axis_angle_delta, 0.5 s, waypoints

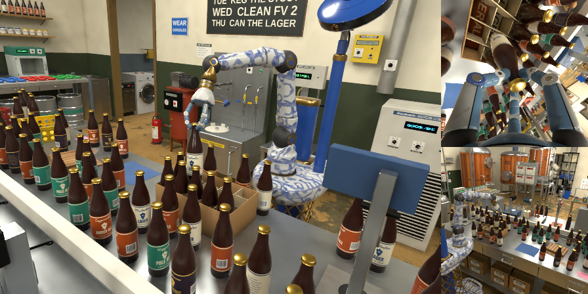R 478 -183 337, 46 12 -88, 89 -3 45, 21, tips 0 -17 145, 14 8 146, -20 11 146. Base. Camera 1250 480 632, -77 -54 -34, -59 80 5

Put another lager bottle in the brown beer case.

position: 0.0 -0.2 -1.1; rotation: 0.31 -0.95 0.07 0.2; gripper: 1.8; thumb: -0.1 2.6 -1.6; index: -3.3 -1.7 -2.7; middle: 3.8 -2.0 -2.9
base: 0.0 0.0 0.0
